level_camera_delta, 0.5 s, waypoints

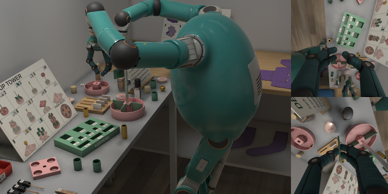R -150 734 1892, -11 99 -13, 58 -4 -81, 0, tips 0 -8 145, 12 7 146, -12 7 146. L -196 610 1551, 1 100 0, -93 1 37, 12, tips 0 15 145, 12 -14 146, -12 -14 146. Base. Camera 914, -2 42 91, 100 4 0

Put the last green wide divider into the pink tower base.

R555566425502434504500t500523486i500481490m500481490 L500500500500500500499t500500500i500501500m500501500 B500500500
